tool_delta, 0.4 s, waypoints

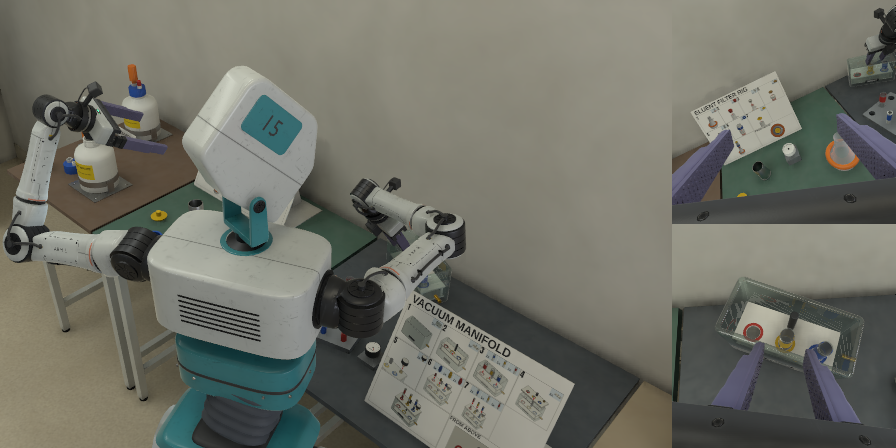R 202 1261 1636, 43 86 30, 57 0 -82, 49. L -442 910 1622, 65 51 57, 55 20 -81, 128. Base. Camera 1416, 1 59 81, 100 -2 0

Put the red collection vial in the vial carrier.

R423496468530499451500 L500500500 B500500500
